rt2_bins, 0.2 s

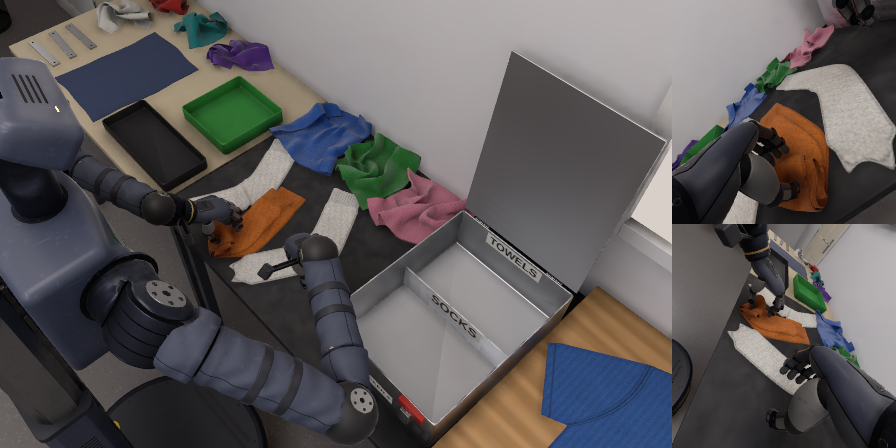R 422 -112 904, 0 0 -100, 36 93 0, 53, tips 15 13 124, 21 81 125, 4 81 125, -12 81 122, -27 82 109. L 394 135 830, 14 -1 -99, -98 11 -14, 41, tips 15 -19 125, 21 -75 125, 4 -76 125, -13 -76 122, -28 -78 109. Base. Camera -26 -738 2062, 41 46 -79, 73 -68 -1

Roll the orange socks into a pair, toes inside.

0 128 128 128 128 128 128 116 128 128 128 128 128 128 128 128 128 128 128 128 128 128 128 127 128 129 125 110 129 147 128 128 127 128 128 128 128 128 128 128 128 128 128 128 128 128 128 128
